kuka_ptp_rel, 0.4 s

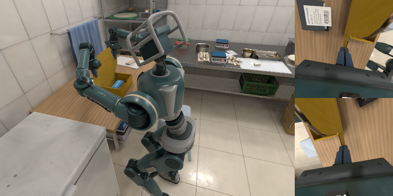R joints 113 44 -104 52 -69 101 -88, 563 -379 206, -1 16 -99, 99 12 1, 2. L joints 98 -3 -72 55 -90 100 -22, 523 -74 204, 3 -16 -99, -99 -14 0, 2. Torso joints 276. Base. Camera -225 709 753, 34 -73 -59, -91 -41 -2

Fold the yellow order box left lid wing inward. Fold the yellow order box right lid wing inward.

R: PTP_REL {A1 1.22, A2 2.89, A3 -0.24, A4 5.19, A5 -0.13, A6 -1.43, A7 11.43}
R: GRIP(0.5)
L: PTP_REL {A1 -0.13, A2 1.24, A3 -0.32, A4 4.40, A5 -0.49, A6 -0.51, A7 12.07}
L: GRIP(0.4)
